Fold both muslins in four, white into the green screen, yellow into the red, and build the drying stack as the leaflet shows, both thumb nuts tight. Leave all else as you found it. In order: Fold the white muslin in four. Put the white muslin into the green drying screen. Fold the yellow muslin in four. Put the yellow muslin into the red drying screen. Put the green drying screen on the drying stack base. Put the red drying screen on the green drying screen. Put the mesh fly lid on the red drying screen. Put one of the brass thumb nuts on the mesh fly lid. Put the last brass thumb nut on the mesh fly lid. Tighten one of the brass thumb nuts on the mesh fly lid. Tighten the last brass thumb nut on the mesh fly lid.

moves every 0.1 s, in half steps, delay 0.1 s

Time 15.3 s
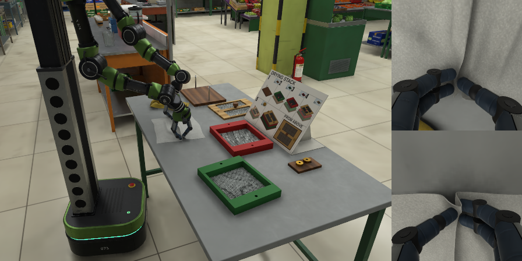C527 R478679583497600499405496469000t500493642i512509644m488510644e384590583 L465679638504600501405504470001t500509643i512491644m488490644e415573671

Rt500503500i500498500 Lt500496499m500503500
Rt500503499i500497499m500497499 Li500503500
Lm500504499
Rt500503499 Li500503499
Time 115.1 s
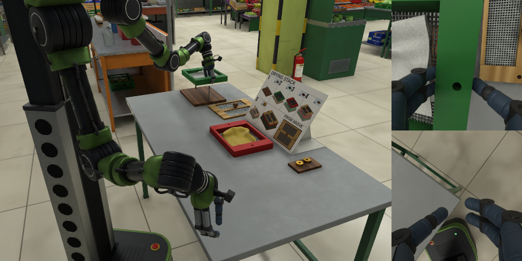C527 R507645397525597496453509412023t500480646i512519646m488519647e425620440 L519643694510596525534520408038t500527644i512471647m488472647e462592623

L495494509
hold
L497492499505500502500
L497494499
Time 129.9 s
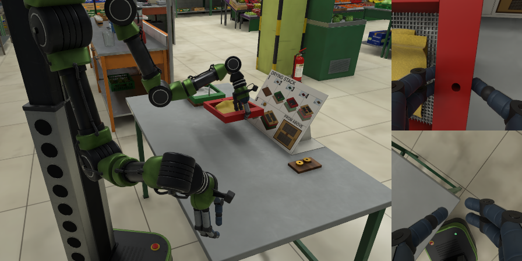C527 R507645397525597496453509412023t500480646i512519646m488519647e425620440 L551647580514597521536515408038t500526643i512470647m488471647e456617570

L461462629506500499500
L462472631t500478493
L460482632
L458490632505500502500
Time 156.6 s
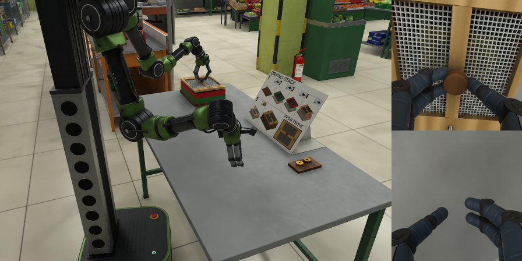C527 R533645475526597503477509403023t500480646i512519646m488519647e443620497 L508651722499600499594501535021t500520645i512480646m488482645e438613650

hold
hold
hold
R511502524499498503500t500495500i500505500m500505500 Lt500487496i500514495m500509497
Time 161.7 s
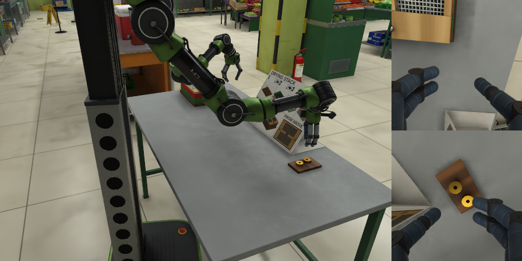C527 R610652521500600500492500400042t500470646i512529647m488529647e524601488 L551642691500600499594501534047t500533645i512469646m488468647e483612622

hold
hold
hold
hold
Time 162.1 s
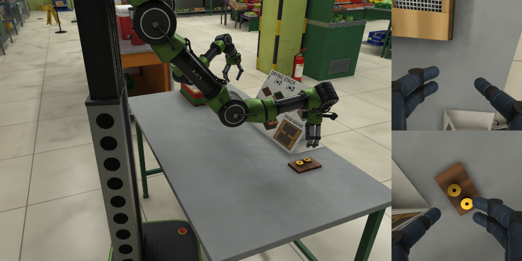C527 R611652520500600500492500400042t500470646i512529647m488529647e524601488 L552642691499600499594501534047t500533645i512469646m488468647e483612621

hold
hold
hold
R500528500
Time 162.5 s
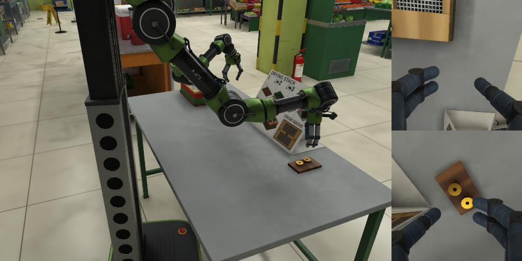C527 R611652521500600500492500400042t500470646i512529647m488529647e524601488 L552642691499600499594501534047t500533645i512469646m488468647e483612621

R501556502
R502582504
R503584503
R501564502
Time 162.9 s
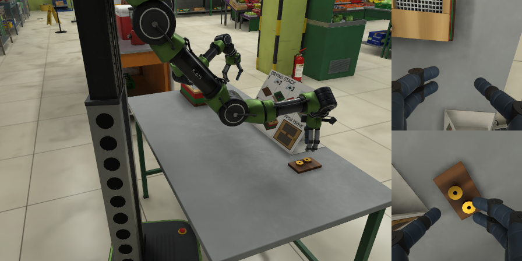C527 R612661521500600500492500400042t500470646i512529647m488529647e526600488 L552642691499600499594501534047t500533645i512469646m488468647e483612621

R500536500
hold
hold
hold
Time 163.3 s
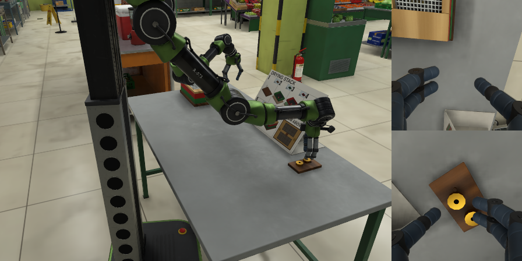C527 R612667521500600500492500400042t500470646i512529647m488529647e526600488 L552642691499600499594501534047t500533645i512469646m488468647e483612621

hold
R498522496
R498542496
R498550496
R497544499
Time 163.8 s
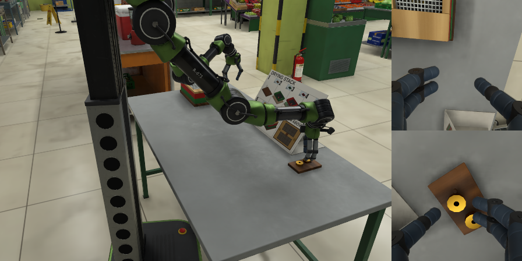C527 R612670521500600500492500400042t500470646i512529647m488529647e527599488 L552642691499600499594501534047t500533645i512469646m488468647e483612621

R497530497
hold
hold
Rt500501500i500496500m500496500
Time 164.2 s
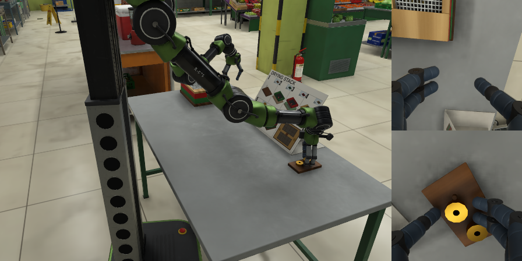C527 R612676521500600500492500400043t500469646i512529646m488529646e528598489 L552642691499600499594501534047t500533645i512469646m488468647e483612621

Ri500489500m500489500
Rt500507498i500496499m500496499
R497502499t500513496i500495498m500494498
Rt500517495i500494498m500494498
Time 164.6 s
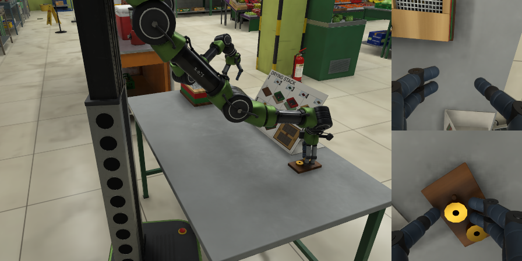C527 R612676521500600500492500400037t500469646i512523646m488523646e528598489 L552642691499600499594501534047t500533645i512469646m488468647e483612621

Ri500494498m500494498
Rt500510498i500492499m500493499
Rt500508498i500490498m500493499
Rt500508498
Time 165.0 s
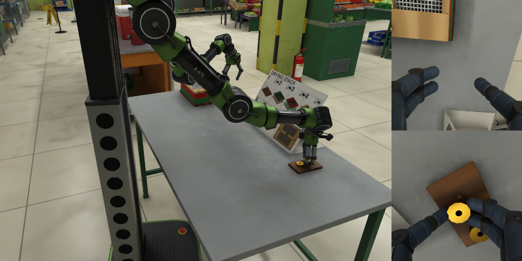C527 R612676521500600500492500400021t500482642i512521645m488518644e528598489 L552642691499600499594501534047t500533645i512469646m488468647e483612621

Rt500509497i500488497m500494498
hold
R497498499t500510497 L499498494t500498501i500502501m500503500
R497486499m500494499 L503502472500504500500t500495500i500503500m500504500
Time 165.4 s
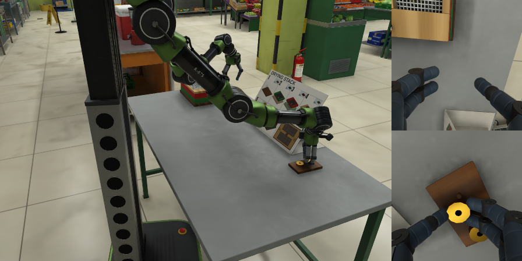C527 R612676521500600500492500400020t500482643i512521645m488517645e528598489 L552642691499600499594501534047t500532645i512469646m488468647e483612621

R497470497 L505506443500510500500t500498500i500502500m500503500
R496438491 L511510407500516500500t500494499i500505499m500505499
R490414478 L515512382500520500500t500501500i500501500m500501500
R474414446502502495500 L518516363500524500500
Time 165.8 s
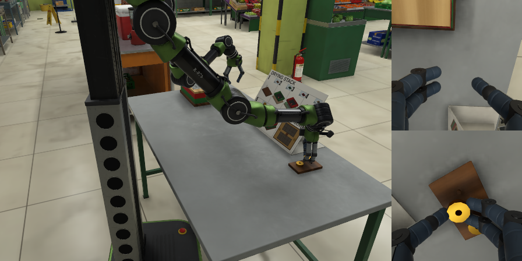C527 R612669521500600500492500400020t500482643i512521646m488517645e526600488 L554643680499600499596501528038t500528645i512473646m488473646e481615615

R458428411503504492500 L518518358500524500500
R444450385502508490500 L519518356500526500500m500499500
R440460369501508488500 L519518356499526498500i500499500
R436468366501508488500 L521518355499526498500
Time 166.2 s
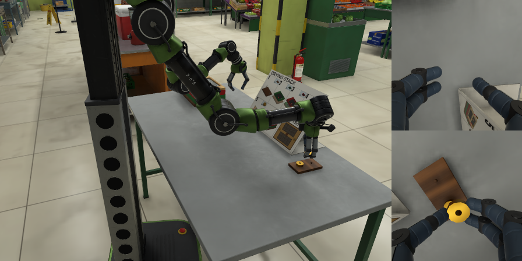C527 R605659506505600501489502401020t500482643i512521646m488517645e514609481 L557646657499600500599501514041t500530645i512472646m488471647e476619604

R437470364501508488500 L521518355499524498500
R435470365501508488500 L523518356500524500500
R437470364501508488500 L526518357500526500500
R435472365501508488500 L531518359498526501500
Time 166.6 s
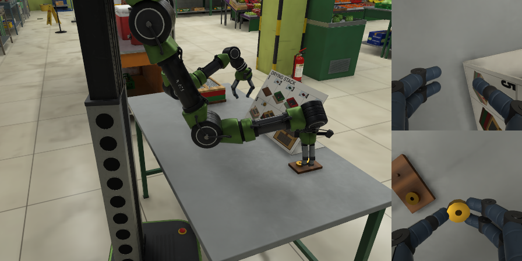C527 R597655487511599502485504401020t500482643i512521646m488517645e504614475 L560649638499600500600501503042t500530645i512471646m488471647e472620597

R437472364501508488500 L534520360497526499500
R435472365501508488500 L537518361497526499500
R437472364501510488500 L537520361499526498500
R435470365501510488500i500487496m500493497 L537520361499526498500
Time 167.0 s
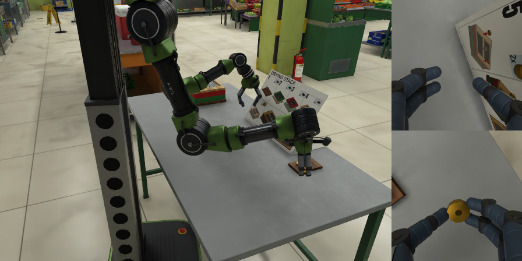C527 R587651466518598503481506402020t500482643i512521646m488517645e494618470 L566652616499600500599501489042t500530645i512471646m488471647e470621593

R439470367500508489500 L537520361499526498500
R443474383500506491500 L537520361497526499500
R452478403501506493500 L537518361497526499500
R467486436500504496500 L537518361500524500500
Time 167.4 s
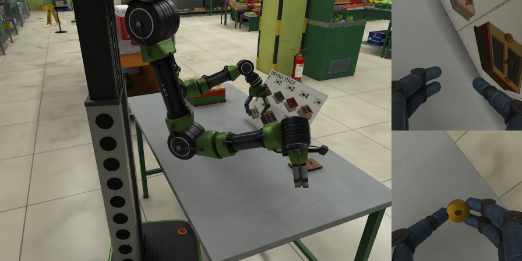C527 R578647446524597503477509403019t500482643i512520646m488516645e488619466 L572655594499600500597501475042t500530645i512471646m488471647e471621590

L539518362499524498500
L539518362499526498500
L542520363497526499500
L545518364497526499500
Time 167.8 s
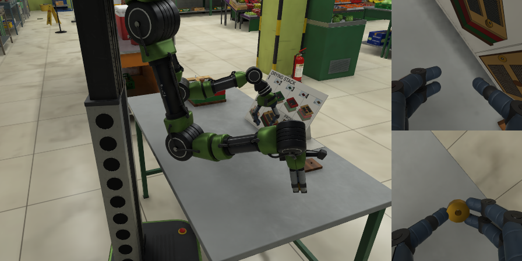C527 R575645440526597503476509403019t500482643i512520646m488516645e487619464 L578658572500600501592501462042t500530645i512471646m488471647e477620586

L550518366497526499500
L552518367499526498500
L553518369499526498500
L555518368499526498500
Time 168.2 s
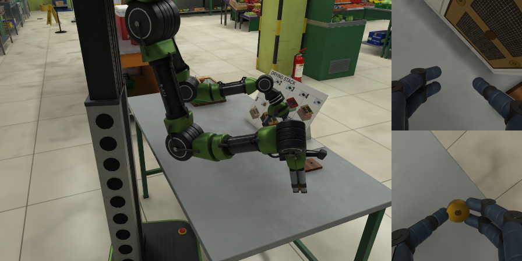C527 R575645439526597502476509403019t500482643i512520646m488516645e487619464 L587662551500600500586501449042t500530645i512471646m488471647e486617580

L555518368497526499500
L555518368497526499500
L554516371497524499500
L547514385499522498500
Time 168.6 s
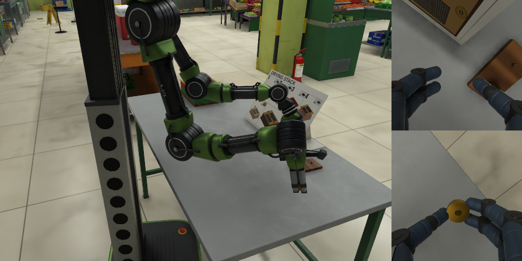C527 R576645439526597502476509403019t500482643i512520646m488516645e487619464 L596665530499600500578501437042t500530645i512471646m488471647e499610572

L539510406499518498500
L523506439499512498500
L512502468
hold
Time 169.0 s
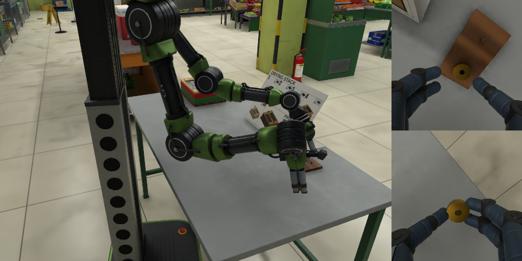C527 R576646439526597503476509403019t500482643i512520646m488516645e487619464 L602667515500600501572501430042t500530645i512471646m488471647e510601563

hold
hold
hold
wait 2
L497498503
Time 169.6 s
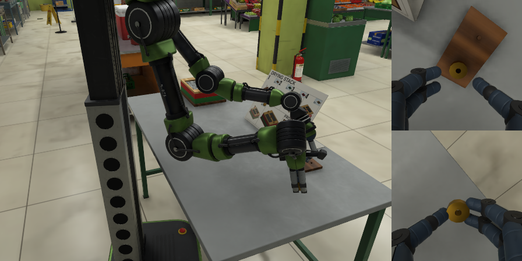C527 R575646439526597503476509403019t500482643i512520646m488516645e487619464 L602667514500600500571500430042t500530645i512471646m488471647e511600562

R498496505 L498498505
hold
hold
hold
hold
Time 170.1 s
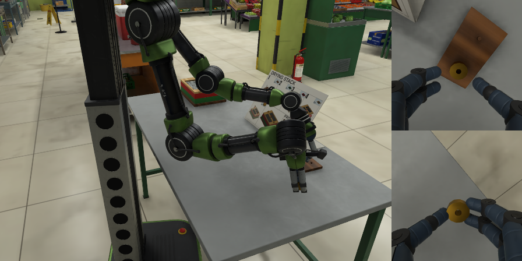C527 R576645440526597502476509403019t500482643i512520646m488516645e487619465 L602667515500600500572500430042t500530645i512471646m488471647e511600562

L502520499
L505540498
L505550498
L504546498
L500530500
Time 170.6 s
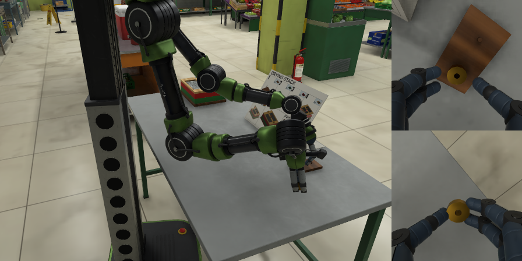C527 R576645440526597503476509403019t500482643i512520646m488516645e487619465 L603673514500600500571500430042t500530645i512471646m488471647e514597561

L498514501
L496504502
Lt500496500i500504500m500504500
Lt500488500i500511500m500511500
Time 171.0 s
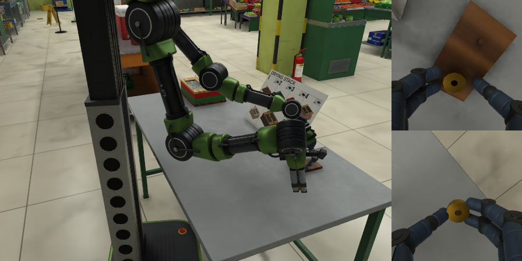C527 R576645440526597503476509403019t500482643i512520646m488516645e487619465 L604676514500600500571500430042t500530645i512471646m488471646e515596561

Lt500495499i500504499m500504499
Lt500489497i500508498m500509498
Lt500485495i500512497m500512497
hold
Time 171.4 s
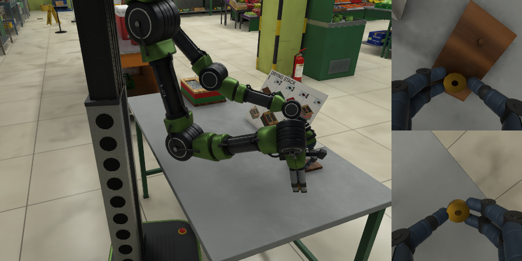C527 R576645440526597503476509403019t500482643i512520646m488516645e487619465 L604676514500600500571500430027t500522644i512478646m488478646e515596561

Lt500490497
Lt500490497i500512497m500509498
hold
hold
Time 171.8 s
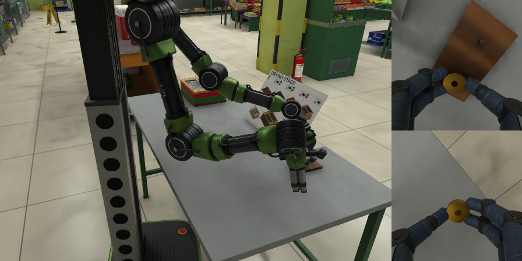C527 R575645440526597503476509403019t500482643i512520646m488516645e487619465 L603676514500600500572500430020t500518644i512480646m488482645e515596561

R501496528500494500500 L498488501t500489496
R504494557497486499500 L498474501
R507492595496476500500 L498442505
R509492623496468500500 L493416514
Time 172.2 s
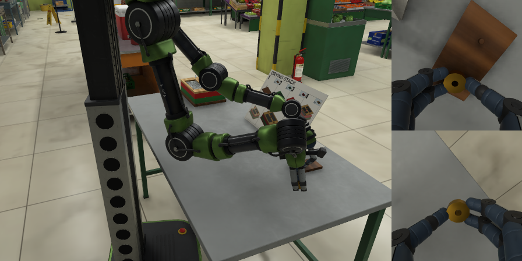C527 R576645443526597503478509403019t500482643i512520646m488516645e487619465 L603675514500600500572500430019t500518644i512480646m488482646e514597561

R509490638496464500500 L485410544500492500500
R511490646496462500500 L475422577500484500500
R511490648494460501500 L468440606500476500500
R511490648494460501500 L464452621500474500500
